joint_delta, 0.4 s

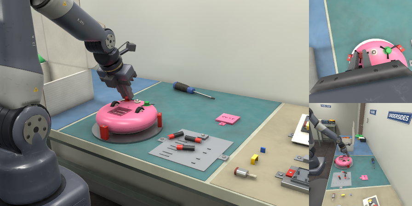R joints -5 14 114 0 24 0, 469 35 86, 47 4 -88, 8 -100 0, 14. Torso joints 398. Base. Camera -317 -677 464, 74 57 -36, 59 -80 -5

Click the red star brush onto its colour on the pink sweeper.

R501514509499479499486 B500500500
